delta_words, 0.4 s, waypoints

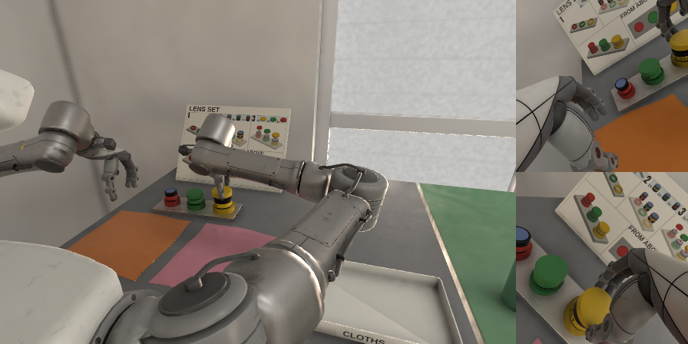R -116 394 789, 0 100 2, 3 -2 100, 51, tips 12 12 134, 27 80 135, 6 80 135, -11 47 60. L -369 346 705, 0 100 0, -15 0 -99, 60, tips 12 -13 134, 26 -89 136, 7 -89 135, -11 -43 71. Base. Camera 1338, -1 40 92, 100 2 0

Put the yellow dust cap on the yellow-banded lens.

R right 1 down 1 close 15t503537492i497482496m500484495r500500500 L right 0 open 1t499500500i500500500m500500500r500500500 B500500500
